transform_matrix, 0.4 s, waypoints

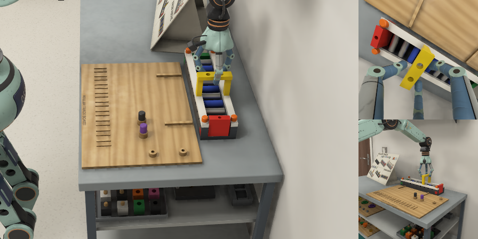R 662 -82 986, 1 -8 -100, -1 100 -8, 50, tips 0 -35 147, 27 17 146, -27 16 146. Base. Camera 344 -1460 1951, 13 77 -63, 99 -11 6
matrix: -1.000 -0.010 0.014 0.662 -0.011 0.997 -0.077 -0.082 -0.013 -0.077 -0.997 0.986; gripper: 0.050; thumb: 0.000 -0.035 0.147; index: 0.027 0.017 0.146; middle: -0.027 0.016 0.146
base: 0.000 0.000 0.000

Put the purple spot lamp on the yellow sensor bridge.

matrix: -1.000 0.010 0.016 0.646 0.009 0.997 -0.072 -0.092 -0.017 -0.072 -0.997 1.018; gripper: 0.049; thumb: 0.000 -0.033 0.147; index: 0.029 0.017 0.146; middle: -0.028 0.017 0.146
